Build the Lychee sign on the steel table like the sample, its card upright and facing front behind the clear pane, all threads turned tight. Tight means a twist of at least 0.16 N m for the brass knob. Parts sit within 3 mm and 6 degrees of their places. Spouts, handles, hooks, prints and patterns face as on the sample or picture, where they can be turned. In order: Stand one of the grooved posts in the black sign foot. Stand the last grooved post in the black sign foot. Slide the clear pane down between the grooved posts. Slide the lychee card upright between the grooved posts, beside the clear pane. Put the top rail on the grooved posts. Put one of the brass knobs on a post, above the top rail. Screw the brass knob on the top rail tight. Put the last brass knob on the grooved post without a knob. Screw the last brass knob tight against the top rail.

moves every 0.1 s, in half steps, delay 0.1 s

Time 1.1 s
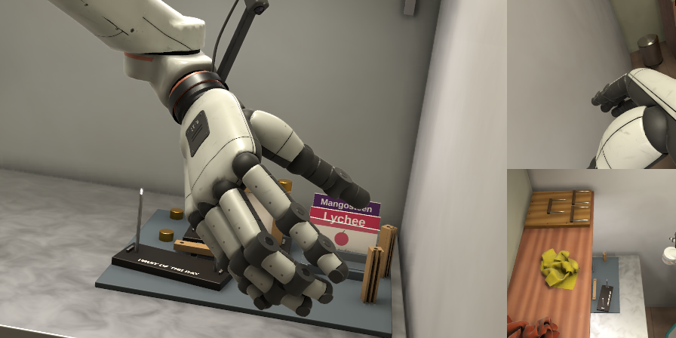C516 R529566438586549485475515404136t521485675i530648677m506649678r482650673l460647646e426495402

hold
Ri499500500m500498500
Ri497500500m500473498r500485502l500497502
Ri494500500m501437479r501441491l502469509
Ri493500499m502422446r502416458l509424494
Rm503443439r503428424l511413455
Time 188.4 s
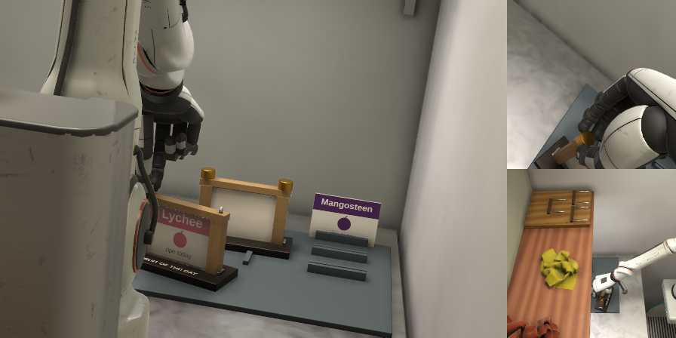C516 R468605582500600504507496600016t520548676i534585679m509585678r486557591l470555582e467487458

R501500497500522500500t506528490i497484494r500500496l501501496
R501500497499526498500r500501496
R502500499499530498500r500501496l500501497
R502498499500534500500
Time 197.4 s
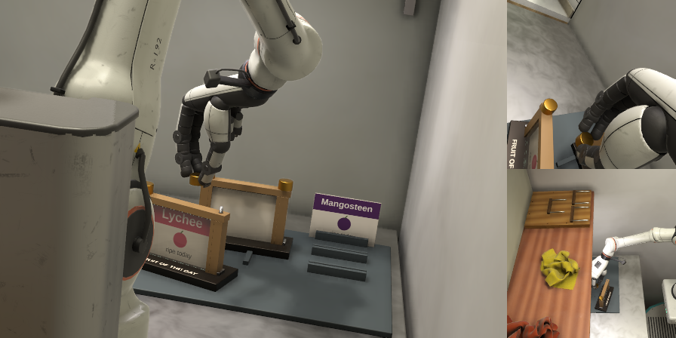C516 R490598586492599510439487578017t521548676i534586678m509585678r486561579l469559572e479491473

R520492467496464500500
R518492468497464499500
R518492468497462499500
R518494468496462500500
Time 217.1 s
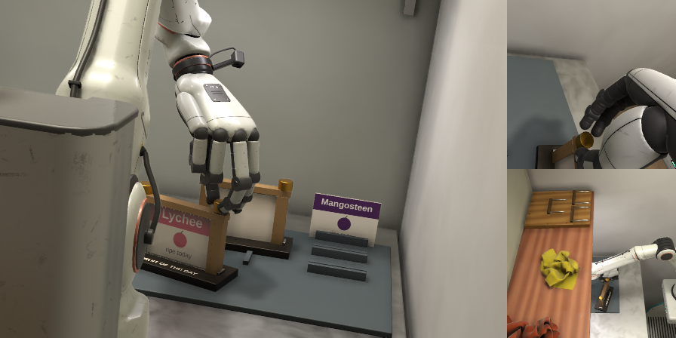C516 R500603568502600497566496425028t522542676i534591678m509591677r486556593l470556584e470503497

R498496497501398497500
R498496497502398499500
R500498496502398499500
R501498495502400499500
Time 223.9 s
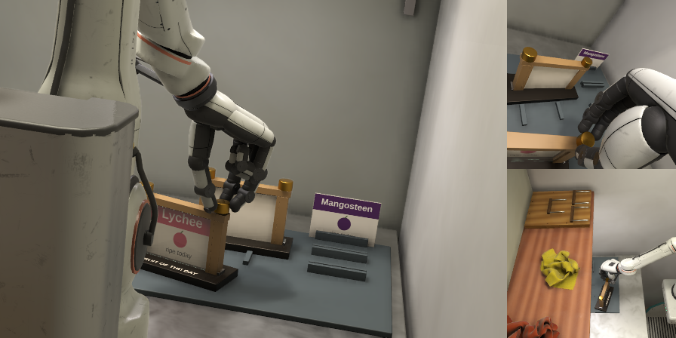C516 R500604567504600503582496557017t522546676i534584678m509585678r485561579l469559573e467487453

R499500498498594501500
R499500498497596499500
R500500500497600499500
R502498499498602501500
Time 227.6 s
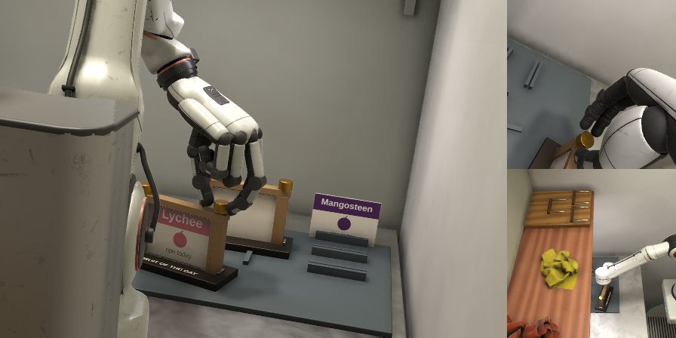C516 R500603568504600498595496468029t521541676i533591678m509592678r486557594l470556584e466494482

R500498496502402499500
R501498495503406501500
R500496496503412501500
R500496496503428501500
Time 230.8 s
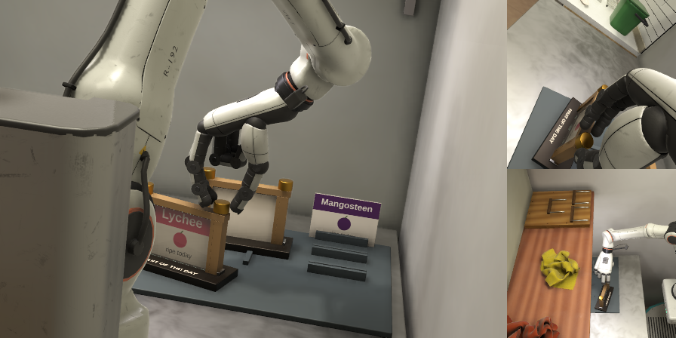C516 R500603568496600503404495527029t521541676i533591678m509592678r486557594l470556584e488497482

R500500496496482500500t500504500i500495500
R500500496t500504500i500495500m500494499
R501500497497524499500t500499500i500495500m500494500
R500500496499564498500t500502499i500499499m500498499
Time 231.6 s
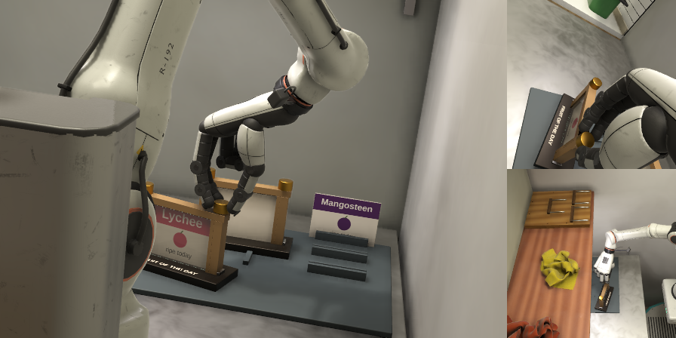C516 R500603568496600501422496562018t521546676i534585678m509584678r486557591l470556583e484492473

R497500495503586498500r500500496l501501496
R497500495503566498500r500500496
R498500497502550499500r499501496l500501497
R498500497501544497500r499501496l500501497
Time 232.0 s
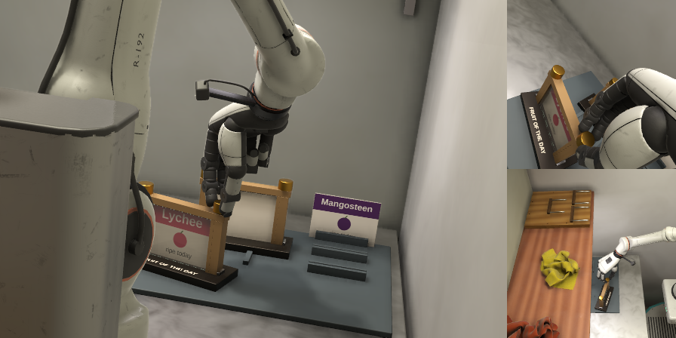C516 R500604568497600504474496596017t521546676i534585678m508584677r487557586l470557578e473487458

R498500497501544497500
R498500497501536497500r500501497l500501497
R498500497501526497500
R498500497501522497500
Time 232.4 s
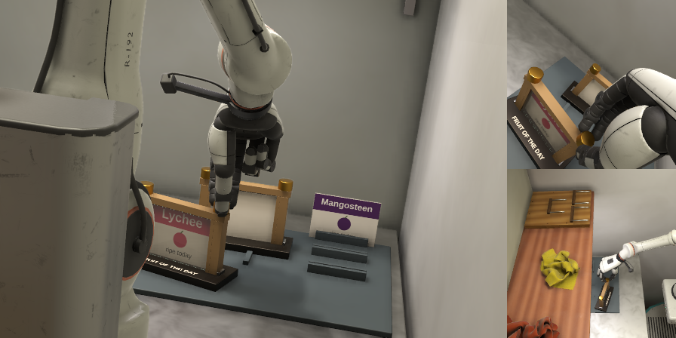C516 R500604567499600504505496600017t521547676i534585678m508584678r486558582l469558574e469487451

R498500497500522500500r499502498l500501499
R499500498500520500500
R499500498499520498500
R498500497499520498500
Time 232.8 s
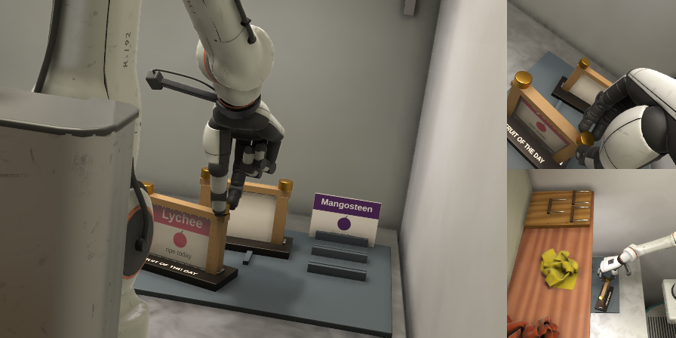C516 R500604567500600504521496598017t521547676i534585678m508584678r486560580l469560573e468486449

R498500497500520500500
R499500498500520500500
R499500498500520500500
R498500497500522500500
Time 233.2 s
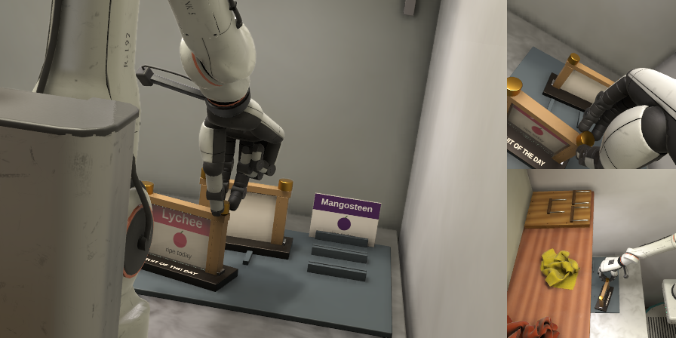C516 R500604567501600504536496593017t521547676i534585678m508584678r485560580l469560573e467486448

R496500498499526498500
R497500499499528498500
R499500498500530500500
R499500498500530500500
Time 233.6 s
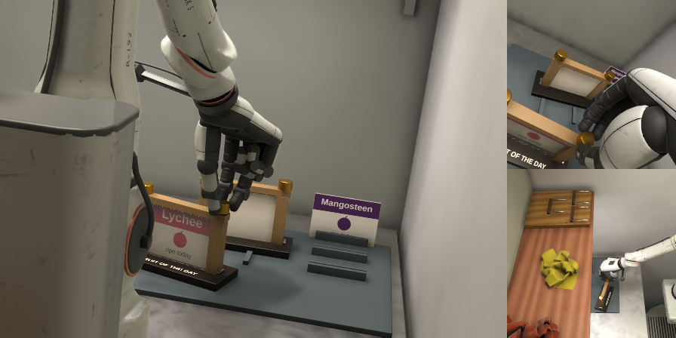C516 R500604567502600503553496585017t521547676i534585678m508585678r485560580l469560573e467486448

R499500498499528498500
R499500498499528498500
R500500500500546500500
R498500501500572500500
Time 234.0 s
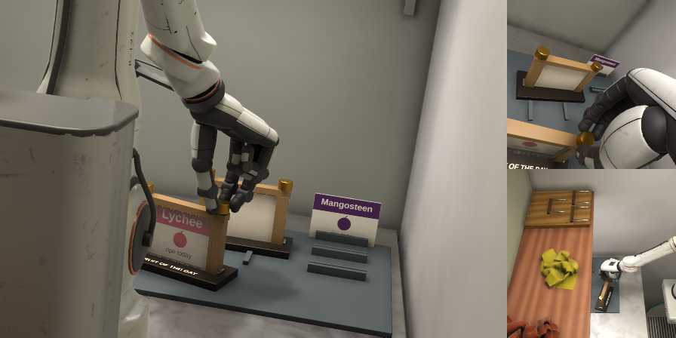C516 R500604567503600503570496571017t521547676i534586678m508584678r485560580l469560573e467487451

R498500501499586498500i498492497r500502499
R498502501497592499500
R500500500497596499500
R500500500498600501500
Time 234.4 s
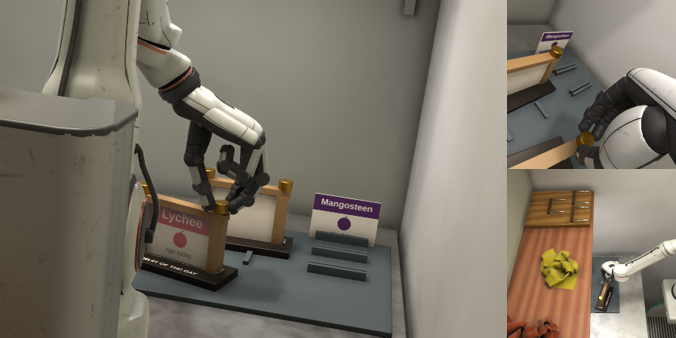C516 R500604567504600502598496517017t521547676i534585678m508584678r486561579l469560572e466489466

R501500502498602501500m500494498
R503500501497600502500
R503500501497600502500
R502500499498602501500
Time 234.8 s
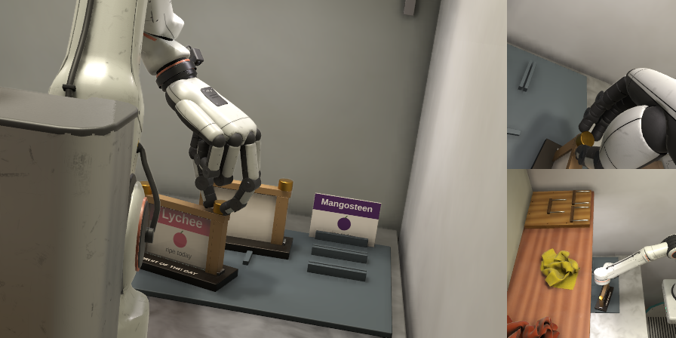C516 R500603568504600498583495444017t521547676i534585678m508584678r486561579l469560572e467497489

R502500499499602503500
R503500498499600503500
R503500498499602503500
R503500498502602503500
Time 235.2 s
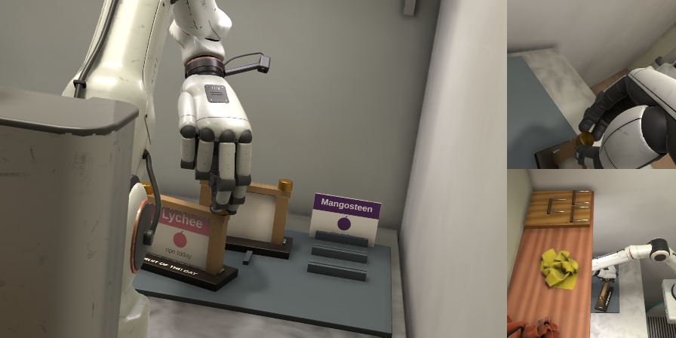C516 R500603568502600495521495402017t522546676i533585678m508584678r486561579l469560572e474509505

R505500497502598503500
R504500495502598503500
R502500496502586503500t500509498i499495499m500496499
R502498496502556503500t500502500i500499500m500499500
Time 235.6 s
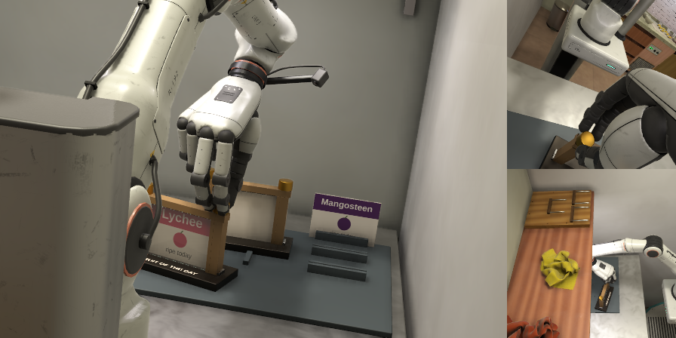C516 R500604568499600495447495415017t521546676i533585677m508583678r486561579l469560572e485513507

R502500496502526503500t501500500i500501500m500501500
R501500497t501499500i500502500m500502500
R501500497503502501500t501499500i500503500m500502500
Rt501498500i500503500m500503500
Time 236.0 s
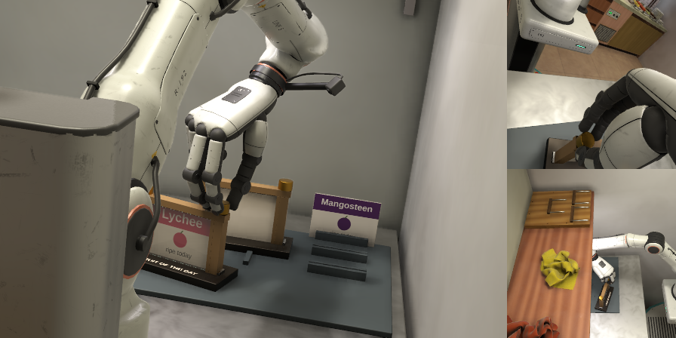C516 R500604568497600496426495433020t521544677i534586678m508585678r486561579l469560572e488511504

Rt501497500i500503500m500504500
Rt501497499m500503500
R502498499500498500500t500499500m500504500r500499502l500499502
R500496500500470500500i500501500r501495505l501497507
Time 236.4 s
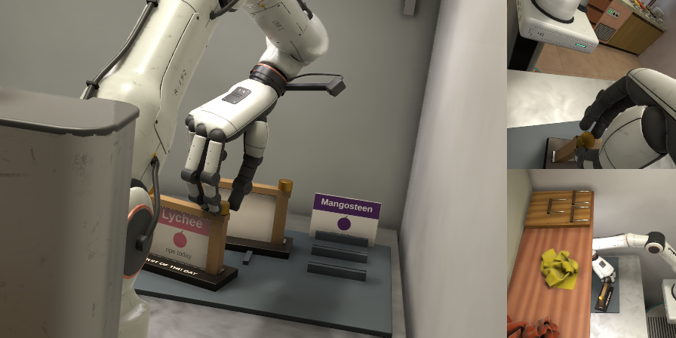C516 R500604568497600497426495433027t522541677i534589678m508589678r486561579l469560572e488511504

R497496499500430500500i500501500r500499507l501498505
R495496499500408500500r500499505l501498507
R496496500499400498500i500501500r499502506l501499506
R497496499499398498500
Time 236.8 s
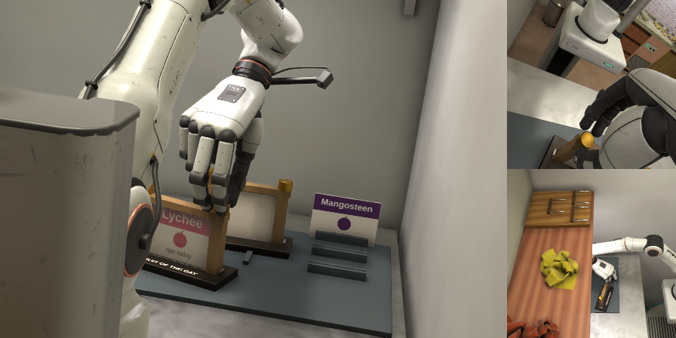C516 R500603568497600496461496408029t522541677i534590678m508591678r486559586l469557579e483512507

R496498498499396498500m501500500r500500503l501499503
R498498497498398497500r500500502
R498498497500400496500r500499502
R498496497501398497500r500499502l500500501
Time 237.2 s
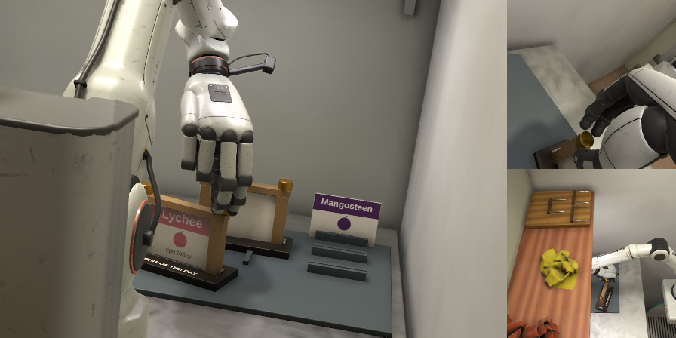C516 R500603568501600496537496407029t522541677i534591678m509591678r486559590l470555584e472506502

R500496496499398498500
R500498496499398498500r500499502
R498498497502398499500
R497496495502400499500
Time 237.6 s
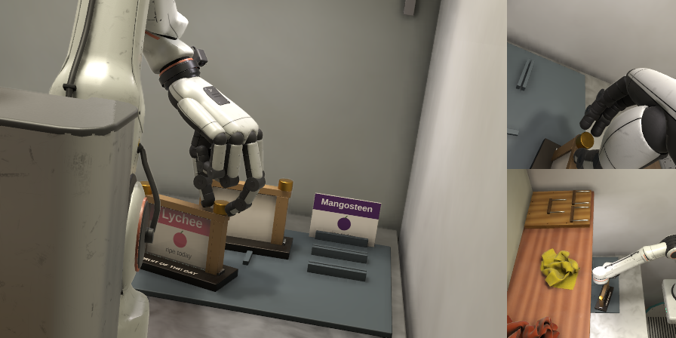C516 R500603568503600497591496460029t522541677i534591678m509591678r486558593l469555585e466495485

R499496494502402499500
R501498495502406499500
R501498495503408501500
R500496496503416501500
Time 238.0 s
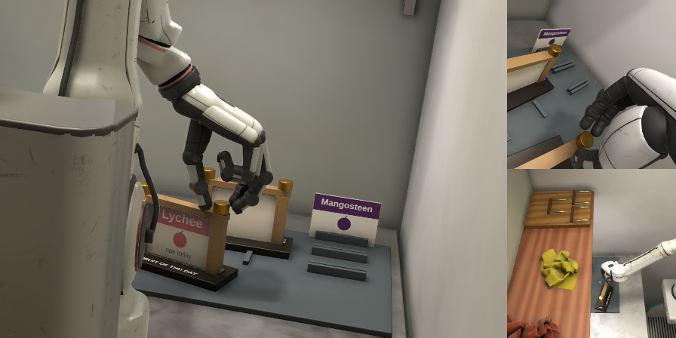C516 R500604567504600500595496532029t522541677i534591678m509591678r486557594l469555585e467488463

R500496496504438500500
R501498497503456501500
R501498497503464501500
R502496499503466501500
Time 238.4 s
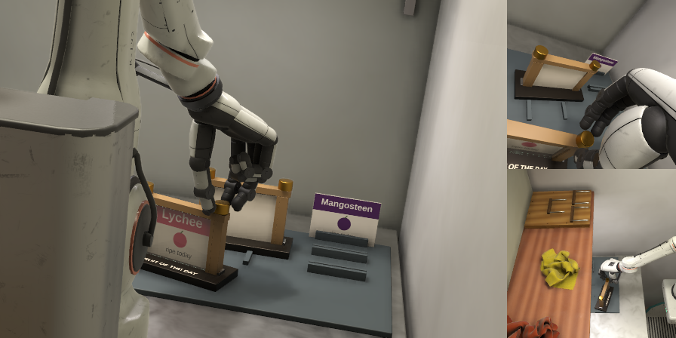C516 R500604567503600502567497574029t522541677i534591678m509591678r486557594l469555585e467487451

R502496499501466502500
R501498497501468502500
R502498499503474501500
R502498499503478501500
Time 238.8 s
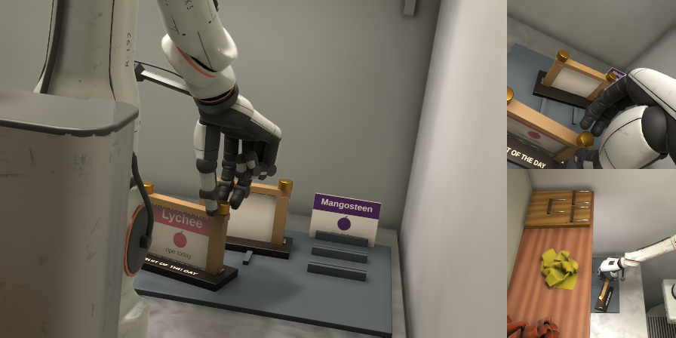C516 R500603567502600503546497589029t522541677i534591678m509591678r486557594l469555585e467486448

R502498499500480500500
R502498499500480500500
R502500499500480500500
R501500497501480502500
